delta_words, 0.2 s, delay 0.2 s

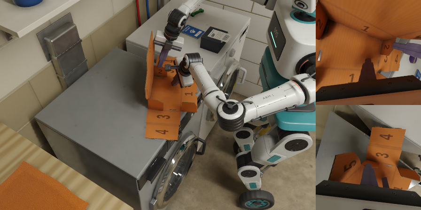R -2 878 1026, -28 96 -1, 96 28 -10, 0. L 66 932 949, -23 88 42, -25 -47 85, 0. Base. Camera 962, -1 75 66, 100 1 0

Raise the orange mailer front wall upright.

R right 3 down 9 away 1 tipright 1 open 1 L right 77 up 26 away 6 tipnear 11 cw 10 tipleft 2 B500500500
